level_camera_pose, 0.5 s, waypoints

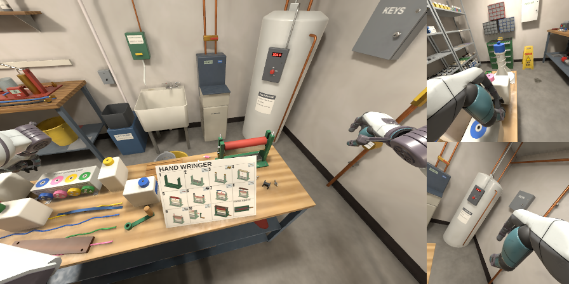R 556 373 428, 19 88 43, 36 -47 81, 23, tips 22 28 153, 22 89 155, 9 54 92. L -889 560 417, -31 92 25, 78 9 62, 14, tips 22 -35 153, 23 -83 154, 9 -55 79. Base. Camera 728, 0 69 72, 100 0 0
R639593357519588543536453581023t500500500i500500500m500500500 L278640354469592525578509562014t500500500i500500500m500500500 B500500500

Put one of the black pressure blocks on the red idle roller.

R639593357519588543536453581024m500501500 L322626361474589537596519521000t502474492i504525492
